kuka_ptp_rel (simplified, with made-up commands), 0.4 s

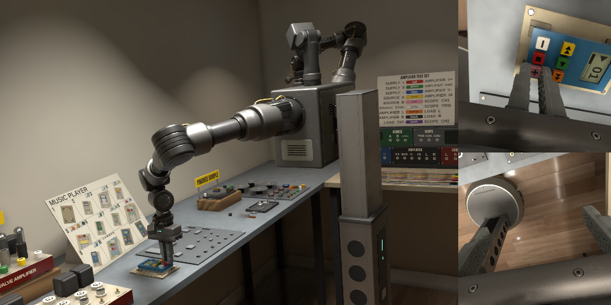R joints 9 135 5 128 -69 43 135, 305 -465 436, 0 0 -100, 0 -100 0, 110. L joints 83 71 -115 105 -60 -10 34, 388 502 35, 0 0 -100, 100 4 0, 11. Torso joints 790. Base. Camera -643 1602 623, 55 -82 -16, -83 -55 -9

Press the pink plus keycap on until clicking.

R: PTP_REL {A1 -0.05, A2 0.00, A3 0.03, A4 0.01, A5 0.03, A6 -0.02, A7 0.05}
L: PTP_REL {A1 -0.17, A2 -0.08, A3 -0.01, A4 -0.19, A5 0.18, A6 0.02, A7 -0.11}
L: GRIP(26.2)
